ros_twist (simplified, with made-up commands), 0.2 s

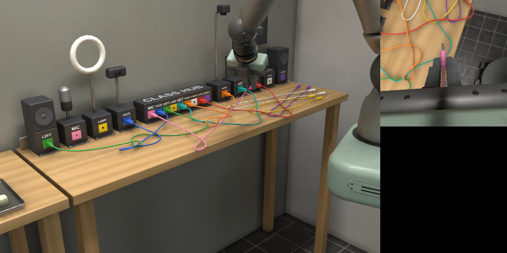R 452 -99 151, 11 -54 -83, -99 -8 -7, 9. Camera -73 1084 497, 50 -79 -35, -85 -53 -3

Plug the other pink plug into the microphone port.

twist: {linear: {x: 0.148, y: 0.196, z: 0.000}, angular: {x: -0.03, y: -0.14, z: 0.54}}
gripper: {position: 0.000}
